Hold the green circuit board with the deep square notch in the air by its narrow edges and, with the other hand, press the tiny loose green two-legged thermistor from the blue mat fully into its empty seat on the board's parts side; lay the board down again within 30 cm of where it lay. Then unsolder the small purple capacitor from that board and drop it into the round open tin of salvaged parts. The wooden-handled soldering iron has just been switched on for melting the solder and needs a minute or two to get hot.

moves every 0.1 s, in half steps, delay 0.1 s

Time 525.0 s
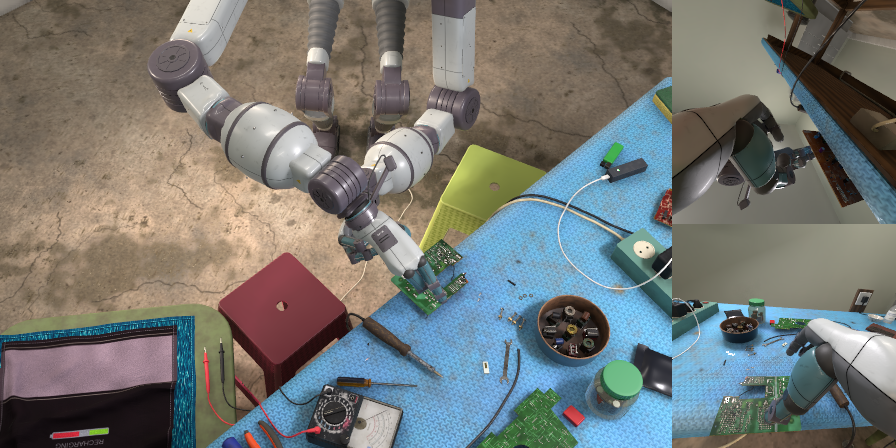C556 R540830444548588501532484407067t521499653i522617655m508555593e419796545 L525846472554443438575500566012t524465633i526419635m508446593e580895614

R473496467507536497500t500511500i500490500 L505500495e523492484
R475496467507536497500t500511500i500490500 L505502495e523492484
R475496467505536497500t500511500i500489500 L505502495e516494489
R475496467505534497500t500510500i500489500 L505502495
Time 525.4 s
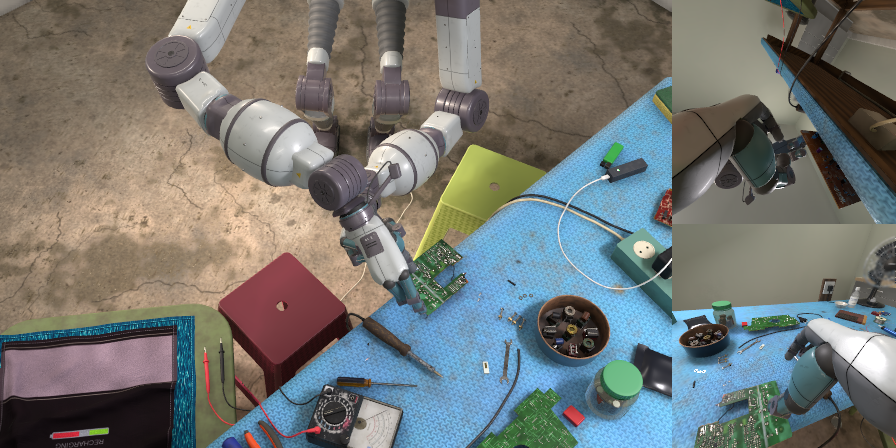C556 R535829436550586492506488401046t521513653i522603654m508555593e420794544 L526846471554443438575500566012t524465633i526419635m508446593e585894610

R475496467507534497500t500509500i500495500 L505500495
R477500468507536497500t500502500i500495500 L505500495
R477504467507536497500t500502500 L505500495
R475510467505536497500t500503500i500495500 L505500495
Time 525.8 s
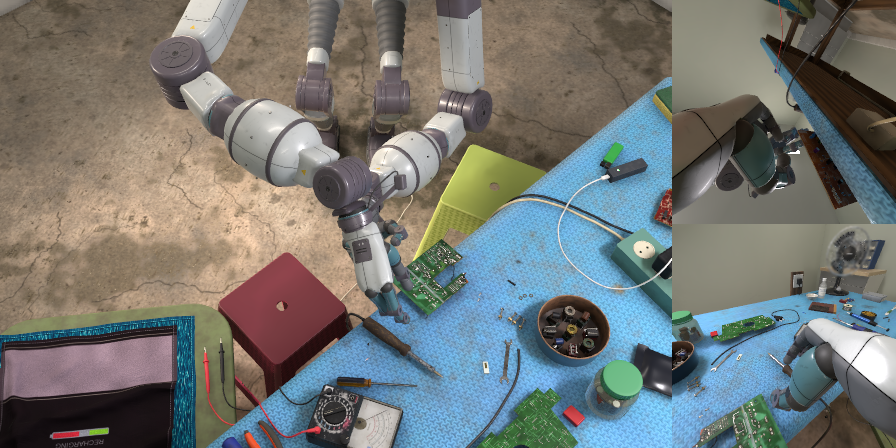C556 R530828429549585483480492402034t521521653i522595655m508555593e423794543 L527846470554443438575500566012t524465633i526419635m508446593e585893610

R475512467505534497500t500499500i499500500e524496492 L505500495
R477514469507534497500t500501500i500499500 L505500497
R481510472506530499500i500501500 L507500497
R486512477504524499500 L507502495
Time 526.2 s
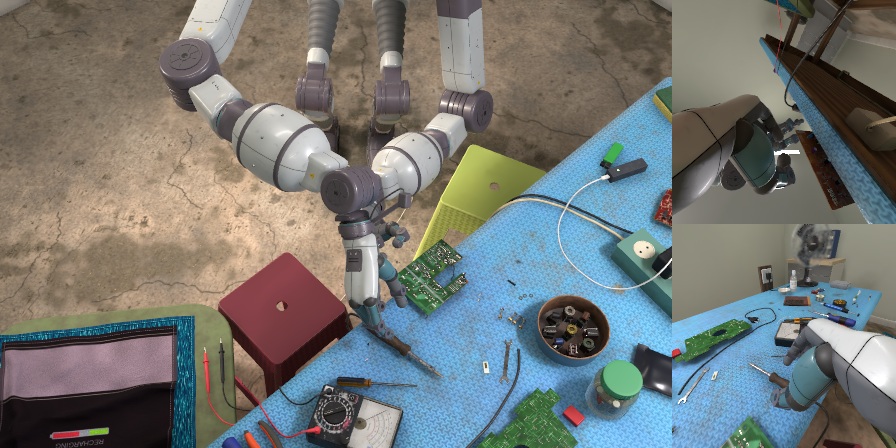C556 R524830421546585475454498411031t521522653i522593655m508554593e429793541 L528846469554443438575500566012t524465633i526419635m508446593e586893609

R487510481502520498500 L505502495
R490508488502516498500 L505500495
R495504493
hold
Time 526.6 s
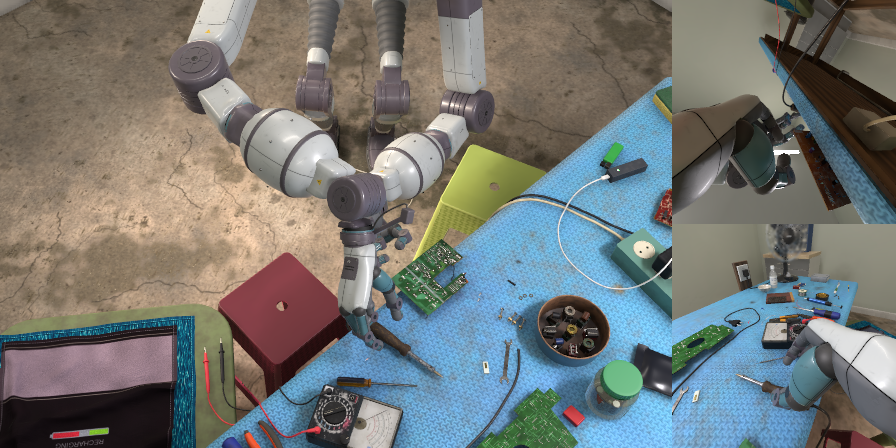C556 R522832418545585471445500417031t521523653i522593655m508555593e432794541 L529846468554443438575500566012t524465633i526419635m508446593e586893609

hold
hold
R502518511500510500500
R505538519500518500500e504514501
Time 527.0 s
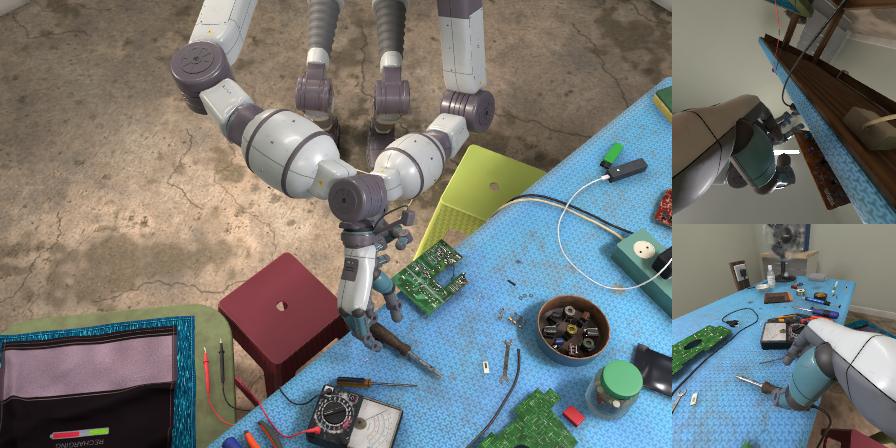C556 R522832418544585470444500417031t521523653i522593655m508555593e432795541 L529846468554443438575500566012t524465633i526419635m508446593e586893609

R507552519500514502500e506520501
R502550511500510502500e506520501
R501534506
hold
